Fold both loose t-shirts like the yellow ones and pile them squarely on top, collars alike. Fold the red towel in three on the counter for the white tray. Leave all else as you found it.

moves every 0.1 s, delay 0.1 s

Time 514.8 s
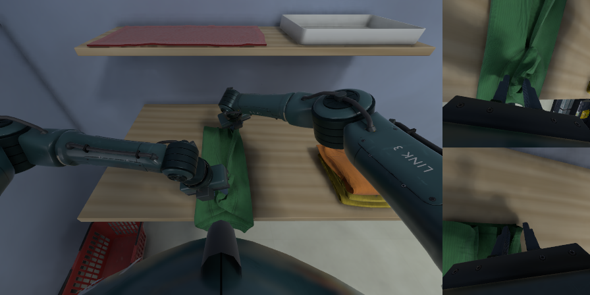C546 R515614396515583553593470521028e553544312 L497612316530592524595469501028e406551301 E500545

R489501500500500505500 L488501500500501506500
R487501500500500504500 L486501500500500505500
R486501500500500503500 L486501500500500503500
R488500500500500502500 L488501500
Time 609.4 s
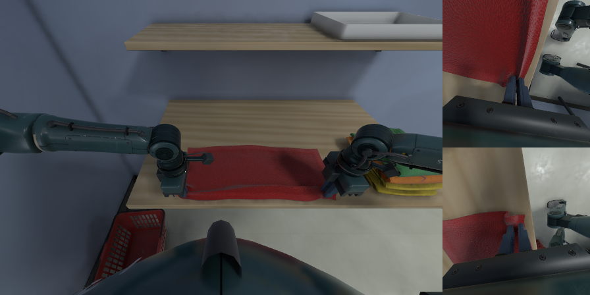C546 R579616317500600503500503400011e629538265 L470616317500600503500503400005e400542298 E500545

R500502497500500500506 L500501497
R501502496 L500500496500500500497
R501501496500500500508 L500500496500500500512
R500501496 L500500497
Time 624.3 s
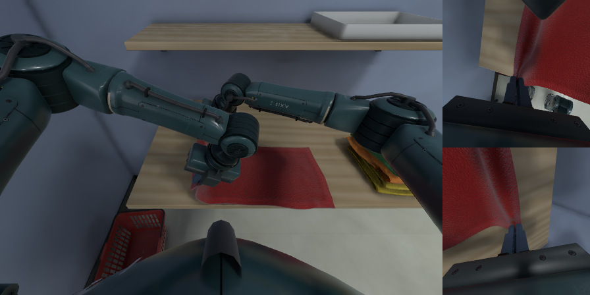C546 R485595363456586528411455499003e573546310 L483595315455588518589545500004e436525310 E500545

B500499500
B500495500
B500489500
B500482500
B500476500
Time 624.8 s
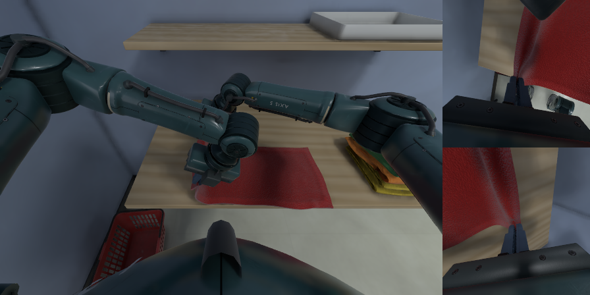C546 R485595363456586528411455499003e574546310 L483595315456588518589545500004e436525310 E500545

B500471500
B500468500
B501466500
B501465500
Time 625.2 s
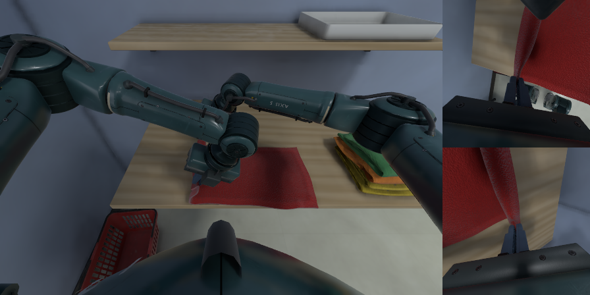C546 R484595363456586528411455499003e573546310 L483595315455588518589545500004e436525310 E500545

B500466500
B500470500
B500474500
B500479500
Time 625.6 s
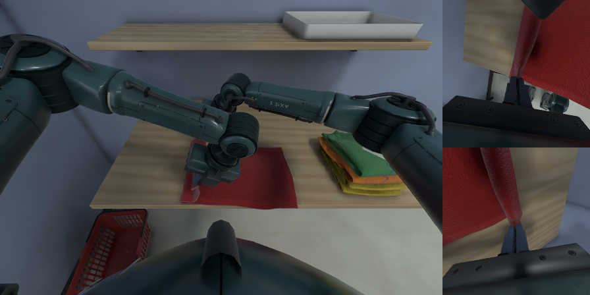C546 R484595363456586528411455499003e573546310 L483595315455588518589545500004e436525310 E500545

B500485500
B500492500
hold
hold
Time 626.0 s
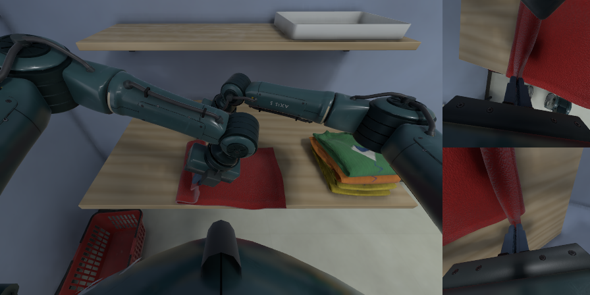C546 R484595363456586528411455499003e573546310 L483595315455588518589545500004e436525310 E500545

hold
hold
hold
hold
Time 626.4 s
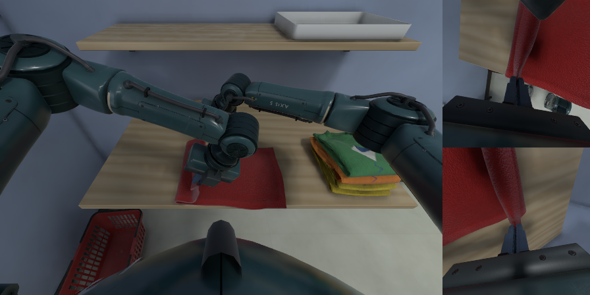C546 R484595363456586528411455499003e573546310 L483595315455588518589545500004e436525310 E500545

hold
R501502500500500501500 L502502500500500501500
R503504500500500502500 L503504499499500502500
R505506500500500503500 L505506499499499504500e513501501
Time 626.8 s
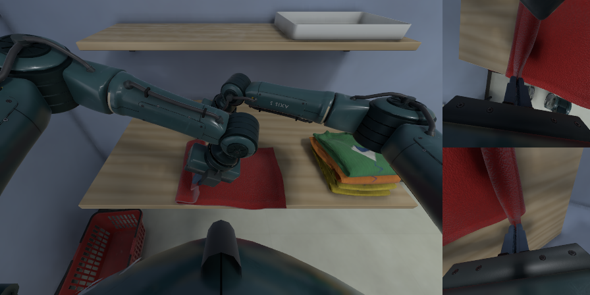C546 R485596363456585528411454499003e574547310 L483596315455588518589546500004e436525310 E500545

R507508500500500505500 L507507499498499505500e519497500
R508510500500500505500 L508509499498499505500e521497500
R509512500500500505500 L509511499498499505500e522502500
R508512500500500505500 L509513499499499505500e521506500
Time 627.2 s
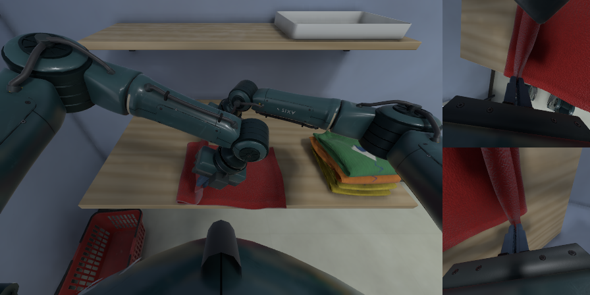C546 R487599363451583527414449499003e578550309 L486599314450585515586551500004e443525310 E500545

R508513500500500505500 L509513499500500504500
R508512500500500504500 L509512499500500504500
R508513500500501504500 L509513499500500504500
R507513501500500504500 L508514499500500504500
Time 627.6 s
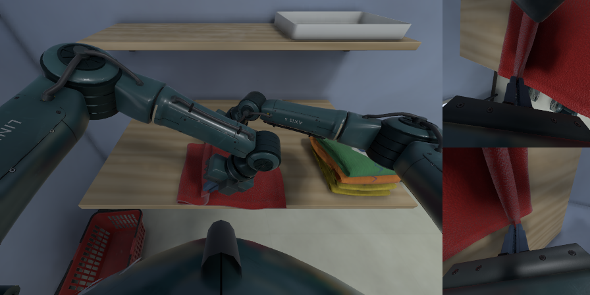C546 R491604363446580527417444499003e583555306 L490604314444582514583556500004e452528310 E500545

R507513501500500504500 L507513500500500503500
R506513500 L506512500500500502500
R504512500500500502500 L504511500500500502500
R503509500500500502500 L502509500500500502500
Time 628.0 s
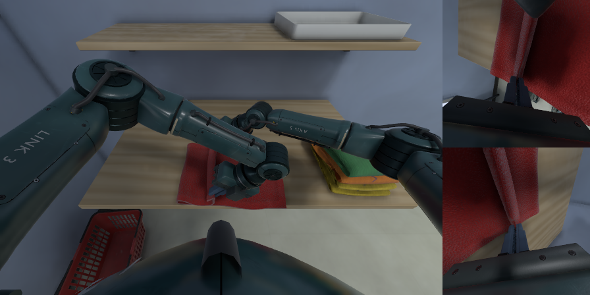C546 R494610363442577528420440500003e585559304 L493610314441579513580560500004e458533310 E500545

R502506500 L502506500
hold
R500501500
hold
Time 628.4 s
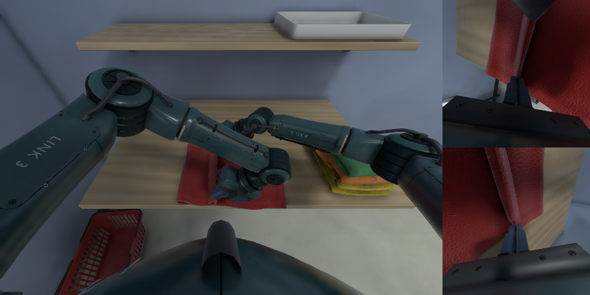C546 R494613363441576528421438500003e586561303 L494612314439578514579561500004e460535309 E500545

hold
L500500500500500500509
R500499500500500499510 L500500500500500499510
R500499501500500498506 L500499500500500498506
R501498501500500496511 L500498500500500497512
R501499500500500495500 L501498500500500496500
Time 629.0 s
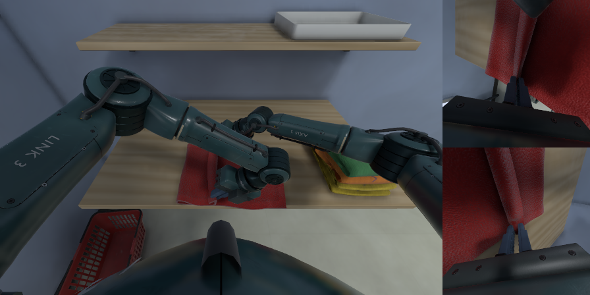C546 R494612363442577528420440500011e586560304 L494612314441579514580560500004e459535310 E500545

R501499499500500494513 L502499500500500494519
R501499500500500492500 L502500500500500492500
R502499500500500490506 L501500500500500491511
R502500500500500489500 L502500500500500489500
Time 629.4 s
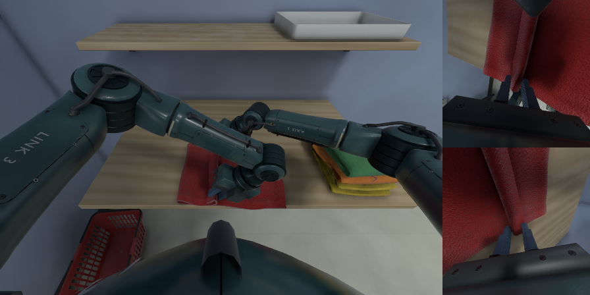C546 R495612363449582528415447500023e584557305 L494612314448584514585553500023e455534310 E500545

R502500500500500488503 L503500500500500488500
R503501500499500488500 L503500500500500488500
R505501500499500488500 L505500500500500488500
R507501500500500489500 L507501500500500489500e486497500
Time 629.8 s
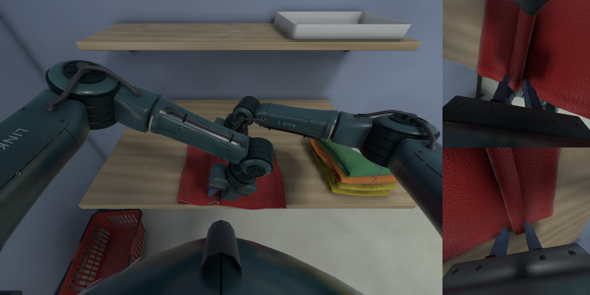C546 R496612363464589527407463500032e578553308 L495612314463592514593538500029e447533311 E500545

R509502500500500490500 L510502500500500489503e490499500
R513502500500500491500 L513502499499500490500
R515502500500500491500 L515502499499500492500
R516502499500500493500 L515502500500500494500
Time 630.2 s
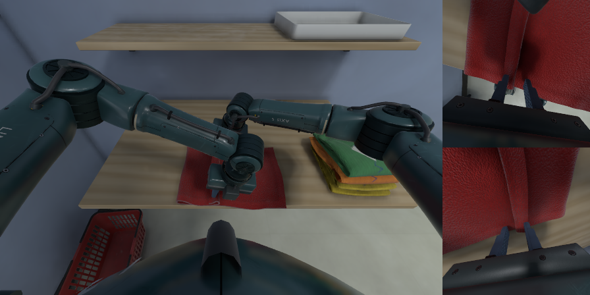C546 R500613363478594527403477500032e575550309 L500613314478596514597522500032e442533311 E500545

R515500500500500496500 L515501500500500496500
R514499499500500498500 L514500500500500497500
R513499498500500498500 L514499499500500498500
R514498498500500498500 L514498500500500498500
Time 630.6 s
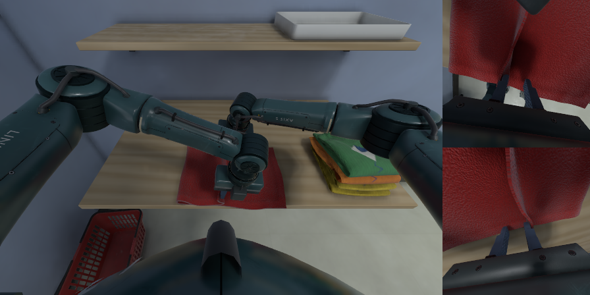C546 R507613363485595527401484500032e578548309 L506613314484598514599516500032e443535311 E500545

R514497499500500498500 L514497500500500498500
R515496499500500497500 L514496500500500497500
R514495499500500497500 L514494499
R514493499500500498500 L514493499500500498500
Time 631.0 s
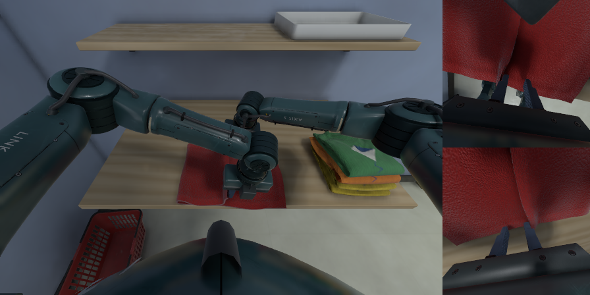C546 R513612362488595528401488500032e582547308 L512612314488598514599513500032e447536311 E500545

R514491499500500498500 L513492500500500497500
R513491499500500498500 L512491500
R511492499499500498500 L510492499500501498500
R508494499 L508494499
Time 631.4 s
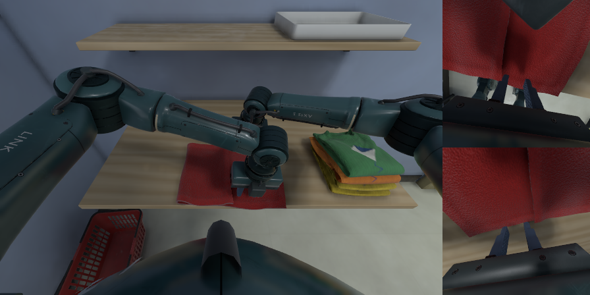C546 R519608362491596528400491500032e586544307 L518609313491599514600509500032e450535311 E500545

R506496500500500499500 L505496500500500499500
R503498500 L503497500
hold
hold
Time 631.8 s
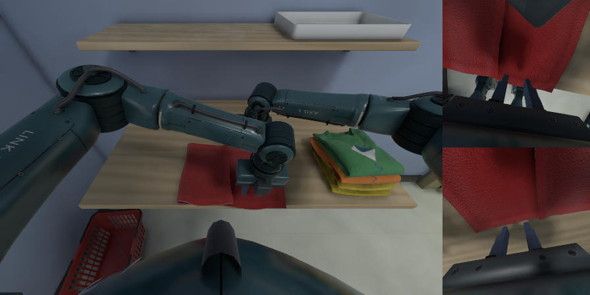C546 R521606362493596527400493500032e587543306 L520607313492599514600508500032e451534311 E500545

hold
hold
hold
R499500500 L500501499
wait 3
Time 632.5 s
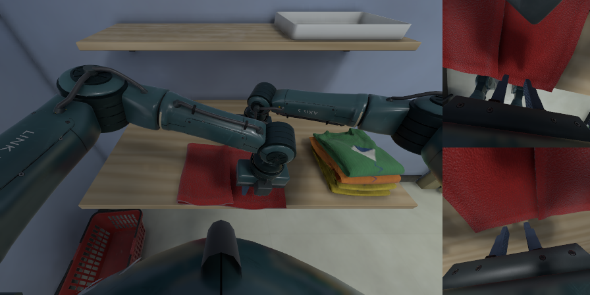C546 R521606362493596527400493500032e587543306 L520607313492599514600508500032e451534311 E500545

R504500500500500499500e501495500 L503500500500500499500
R508500500 L507500500e507498499
R513500500500500499500 L512500500500500499500
R517501499500500498500 L516501499501500498500
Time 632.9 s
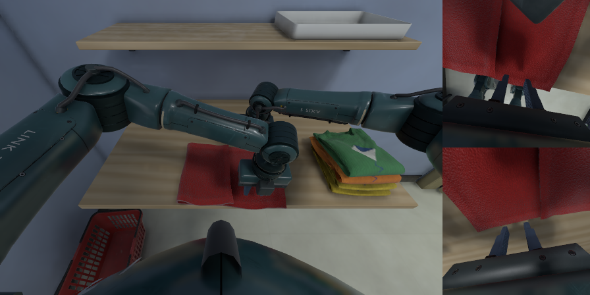C546 R523606362494596527400494500032e588542306 L522606313493599514600507500032e452534311 E500545

R521503499 L519502499
R522503499500500498500 L520503499500500498500
R522505498500500498500 L520504500500500497500
R521506499500500498500 L519505500
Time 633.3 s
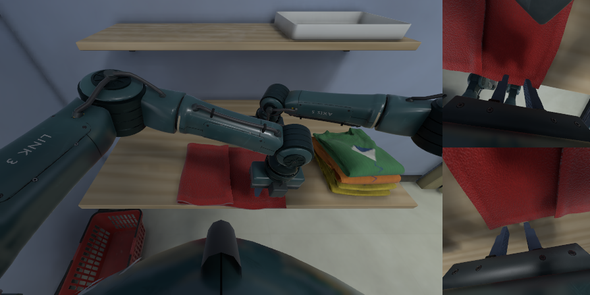C546 R532607361496596527400496500032e593542304 L530608313496599514600504500032e458536310 E500545

R520507499500500498500 L519506499500500498500
R519508499500500498500 L518508499500500498500
R515509499500500498500 L514510500500500498500
R512510500 L511512500
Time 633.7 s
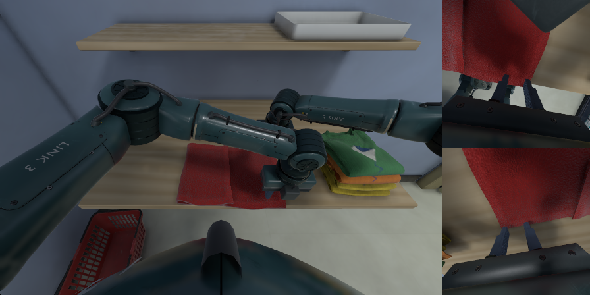C546 R540611361499596528400499500032e598542301 L538611312499599514600501500032e465539308 E500545

R508509500 L508510501500500499500
R506508500500500499500 L506508500
R503504499 L503504500
R501501500
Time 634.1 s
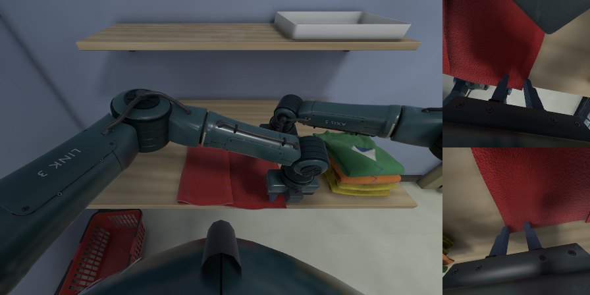C546 R543614361500596528400500500032e600544300 L541615312500599514600500500032e468542307 E500545

hold
R500500500 L500500500
hold
R500501500 L500501500
R500502501 L500503500
R500503501 L500504501
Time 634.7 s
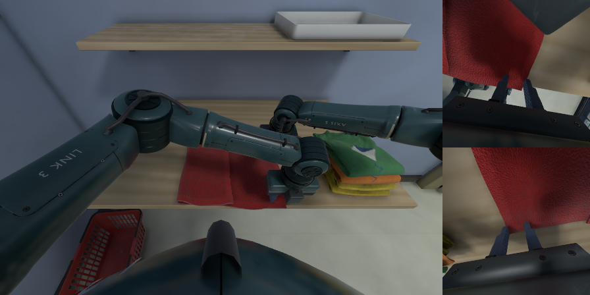C546 R544614361500596528400501500032e600544300 L541615313500599514600500500032e468542307 E500545

R500504501 L500503501
R500504501 L500503500
R500503501 L500503500
R500503501 L500503500
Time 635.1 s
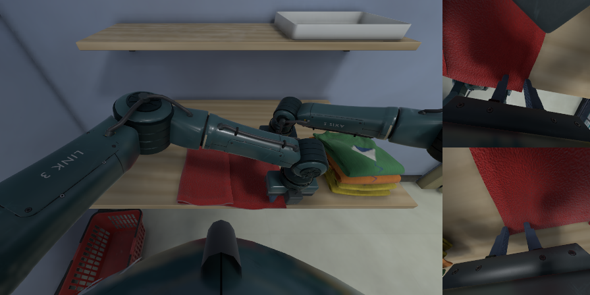C546 R544616361500596528400501500032e599545300 L541616313500599514600500500032e468543307 E500545

R500503501 L500503500
R500503501 L500504500
R500504500500500500495 L500504501500500500495
R501503500 L501504501
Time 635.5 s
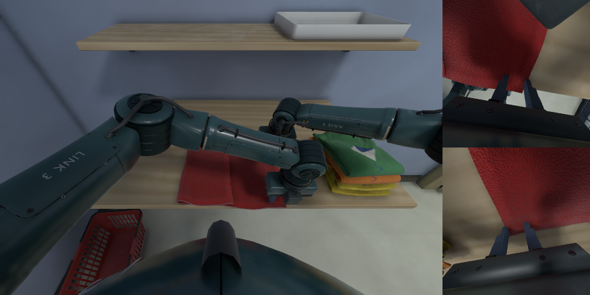C546 R544617362500596528400501500032e599545300 L541617313500599514600500500032e468544307 E500545

R502503500500500500495 L502503500500500499495
R503504500 L503503500
R504504500500500500496 L503503500500500500495
L503503500
